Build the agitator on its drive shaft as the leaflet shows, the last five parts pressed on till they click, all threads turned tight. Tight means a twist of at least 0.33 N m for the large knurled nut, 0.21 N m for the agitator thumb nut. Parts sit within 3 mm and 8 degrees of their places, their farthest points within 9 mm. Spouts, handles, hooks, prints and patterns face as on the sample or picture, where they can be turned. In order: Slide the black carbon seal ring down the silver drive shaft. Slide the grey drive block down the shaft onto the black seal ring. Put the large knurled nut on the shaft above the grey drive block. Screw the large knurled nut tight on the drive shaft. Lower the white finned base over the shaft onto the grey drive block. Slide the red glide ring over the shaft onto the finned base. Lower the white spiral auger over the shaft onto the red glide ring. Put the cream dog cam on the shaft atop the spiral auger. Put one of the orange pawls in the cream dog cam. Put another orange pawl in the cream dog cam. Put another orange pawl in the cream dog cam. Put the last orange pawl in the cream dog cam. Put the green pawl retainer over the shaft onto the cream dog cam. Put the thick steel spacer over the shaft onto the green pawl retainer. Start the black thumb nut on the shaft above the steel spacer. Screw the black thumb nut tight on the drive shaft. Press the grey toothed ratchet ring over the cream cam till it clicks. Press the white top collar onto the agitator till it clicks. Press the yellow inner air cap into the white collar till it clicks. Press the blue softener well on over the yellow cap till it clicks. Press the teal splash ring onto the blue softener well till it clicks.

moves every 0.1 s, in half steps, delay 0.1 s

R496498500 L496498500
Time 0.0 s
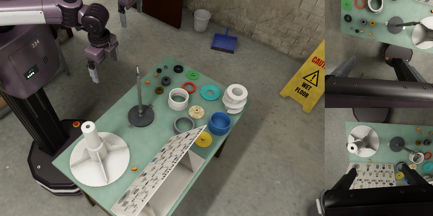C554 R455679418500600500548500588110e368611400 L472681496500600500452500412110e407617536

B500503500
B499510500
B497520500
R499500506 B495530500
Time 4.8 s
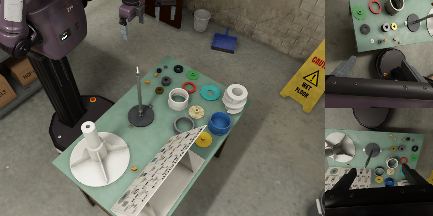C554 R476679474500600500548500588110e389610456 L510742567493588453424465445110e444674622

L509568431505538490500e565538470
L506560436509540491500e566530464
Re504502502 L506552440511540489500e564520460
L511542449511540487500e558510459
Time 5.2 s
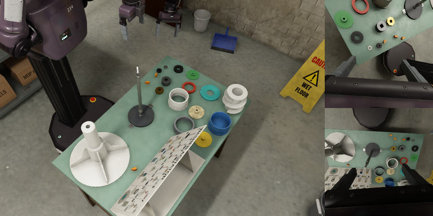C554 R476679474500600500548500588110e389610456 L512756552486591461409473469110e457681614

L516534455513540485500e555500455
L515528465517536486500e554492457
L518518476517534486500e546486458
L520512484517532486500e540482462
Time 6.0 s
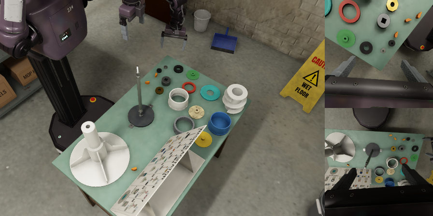C554 R476679474500600500548500588110e388611456 L522764543494599491401495514110e474674597

L520492502513514489500e516484475
L514494503509512493500e512488481
L508494505507508495500e510490483
L504494502504504496500
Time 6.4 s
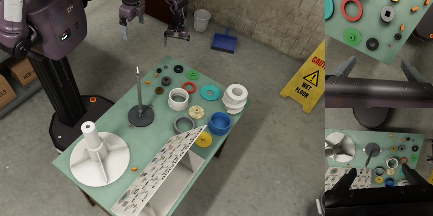C554 R476679474500600500548500588110e389610456 L526763544499600499403500523110e476671594

L500496500
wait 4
L496498500
L494496499
hold
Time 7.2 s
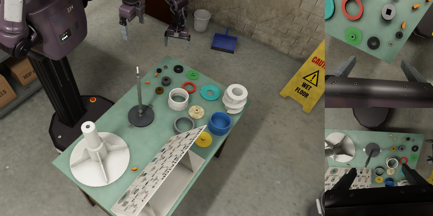C554 R476679474500600500548500588110e389610456 L526763544500600500403500524110e476671594

hold
hold
R491498491502506504471 L499498490496500502464
R484498482505514509500 L500500478492500501500
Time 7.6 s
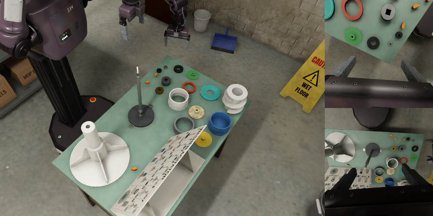C554 R475679474498600500550501587110e389610456 L526762543499600498403500524110e476671594

R475498465511524513500 L505506464484500502500
R465500450516534520500 L509516453475500506500
R458504440520542524500 L511534451469500507500
R456506433524546524500 L510550457465500507500
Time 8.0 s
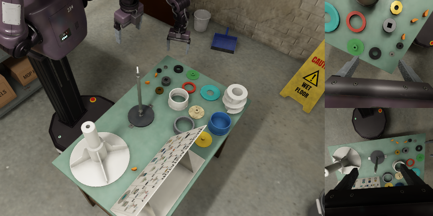C554 R468679464486598514570500572087e388611445 L528767534495598482403500524082e478674592

R454510431526548523500 L509564473461500508500
R453512429528548521500 L507572489457500510500
R453518427530548519500 L505574509455500510500
R453524423533550515500 L506568525457498508500
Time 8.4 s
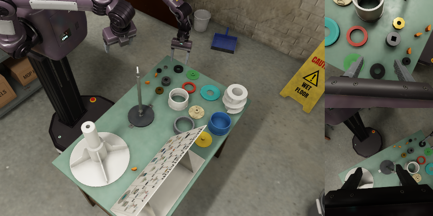C554 R459682448482589541591500541081e382616421 L530783531487587452403499524074e478684593

R454532419533548511500 L503552532461498506500
R454536415533546507500e438574390 L499538534469500505500
R456542415534546505500e434590397 L497522528480500504500
R456548413532544503500e432602409 L498512518486500503500
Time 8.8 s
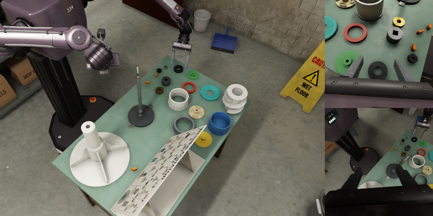C554 R449691430497574568600500505081e366633396 L531792538483573434403500524074e477693592

R458552414528540499500e435608427 L499504510
R460556416524536496500e437610444 L498500504
R460562416522532496500e443594464
R460564418520530496500e448578481
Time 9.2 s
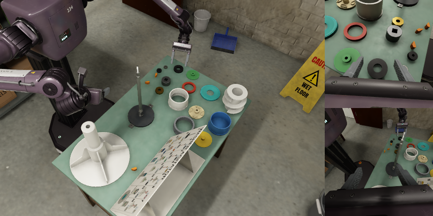C554 R440704411519558579597500476081e350656383 L531793539483571431403500524074e477694592

R461568422519526494500e459566490
R463572424517522494500e471552493
R467578426513520495500e486540497
R469582431510516497500
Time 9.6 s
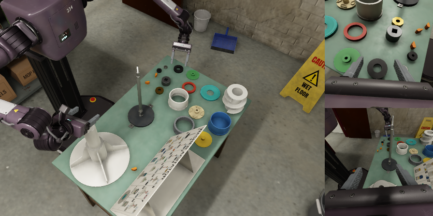C554 R432720393537546581591500459081e342669382 L531793539483571432403500524074e477694592

R471576443506512497500
R476566455504508496500
R483548472502506498500
R489530485
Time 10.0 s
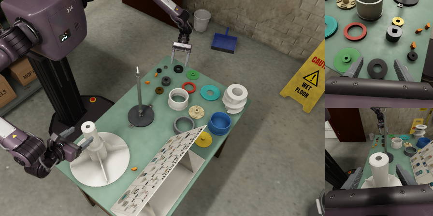C554 R427735383543542580588500452081e344673381 L531793539483571432403500524074e477694592

R495512493
hold
hold
hold
hold
